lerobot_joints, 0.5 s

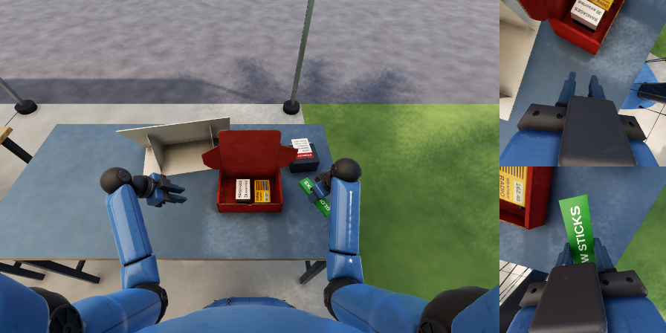R joints 8 7 107 7 -104 -35, 501 -248 901, 18 9 -98, 50 -87 1, 41. L joints 22 5 109 38 -108 -80, 483 240 940, 25 -53 -81, -94 -33 -7, 28. Torso joints 717. Base. Head 0 54. Camera 103 0 1634, 59 0 -81, 0 -100 0
{"right_j1.pos": 8.0, "right_j2.pos": 6.6, "right_j3.pos": 107.3, "right_j4.pos": 7.0, "right_j5.pos": -104.1, "right_j6.pos": -35.4, "right_grip.pos": 43, "left_j1.pos": 22.4, "left_j2.pos": 5.5, "left_j3.pos": 108.8, "left_j4.pos": 38.0, "left_j5.pos": -108.0, "left_j6.pos": -80.1, "left_grip.pos": 30, "t1.pos": 717.3, "forward.pos": 0.0, "left.pos": 0.0, "turn_left.pos": 0.0, "pan.pos": -0.1, "tilt.pos": 54.0}

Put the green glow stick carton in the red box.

{"right_j1.pos": -3.6, "right_j2.pos": 9.8, "right_j3.pos": 103.5, "right_j4.pos": 8.5, "right_j5.pos": -104.8, "right_j6.pos": -43.9, "right_grip.pos": 37, "left_j1.pos": 22.4, "left_j2.pos": 5.5, "left_j3.pos": 108.8, "left_j4.pos": 38.0, "left_j5.pos": -108.0, "left_j6.pos": -80.1, "left_grip.pos": 30, "t1.pos": 717.3, "forward.pos": 0.0, "left.pos": 0.0, "turn_left.pos": 0.0, "pan.pos": 0.0, "tilt.pos": 54.0}
